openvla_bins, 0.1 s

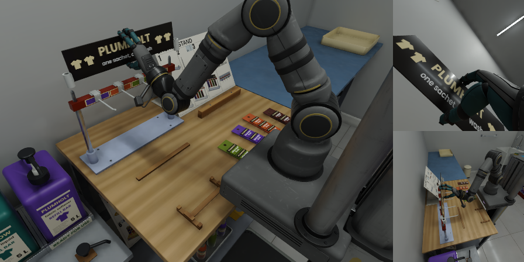R -204 -234 708, -71 -40 59, -5 -80 -60, 78, tips 13 -3 104, 18 88 104, 3 87 105. Base. Camera 628, 4 -78 -63

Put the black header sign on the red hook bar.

128 128 128 128 128 128 200 128 128 128 128 128 128 128 128 128 128 128 128
